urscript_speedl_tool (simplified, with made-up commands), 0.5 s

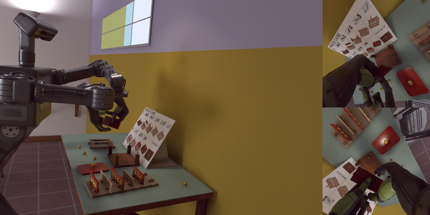R -243 302 1274, 72 33 60, -24 94 -23, 62, tips 14 8 125, 24 86 126, 6 86 125, -10 41 63, -22 40 57. L -216 298 1262, -42 90 -6, -70 -37 -61, 1, tips 14 -38 125, 21 -54 126, 3 -54 126, -10 -41 66, -22 -39 60. Base. Camera 535, 1 15 99, 100 -10 0

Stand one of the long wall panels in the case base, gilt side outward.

right: speedl(in_tool([-0.001, 0.001, -0.023, 0.00, 0.00, 0.00]), a=5)
right: rq_move(85)
right: set_thumb([0.000, 0.000, 0.000])
right: set_index([0.000, 0.000, 0.000])
right: set_middle([0.000, 0.000, 0.000])
right: set_ring([0.000, -0.002, 0.003])
right: set_little([0.000, -0.003, 0.004])
left: speedl(in_tool([0.000, 0.000, 0.000, 0.00, 0.00, 0.00]), a=5)
left: rq_move(255)
left: set_thumb([0.000, 0.000, 0.000])
left: set_index([0.000, 0.000, 0.000])
left: set_middle([0.000, 0.000, 0.000])
left: set_ring([0.000, 0.000, 0.000])
left: set_little([0.000, 0.000, 0.000])
set_base([0.000, 0.000, 0.000])
